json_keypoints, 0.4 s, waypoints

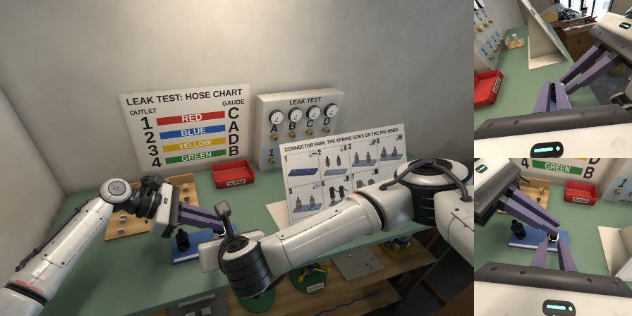R 512 -66 65, 73 3 -69, 4 -100 -1, 24. L 549 -61 83, -6 -86 -51, -100 7 0, 12. Base. Camera 156 -20 557, 80 -19 -56, -23 -97 0
{"right": {"points": [424.5, -70.1, 147.9, 510.7, -43.9, 65.6, 512.4, -88.3, 65.3]}, "left": {"points": [556.1, 42.0, 144.2, 532.7, -59.5, 82.5, 564.7, -61.8, 82.5]}, "base": [0.0, 0.0, 0.000]}

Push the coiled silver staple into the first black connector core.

{"right": {"points": [419.5, -68.8, 148.8, 505.0, -45.6, 65.6, 506.5, -83.9, 65.3]}, "left": {"points": [556.0, 41.7, 145.2, 534.2, -59.8, 83.4, 562.6, -61.9, 83.4]}, "base": [0.0, 0.1, 0.000]}
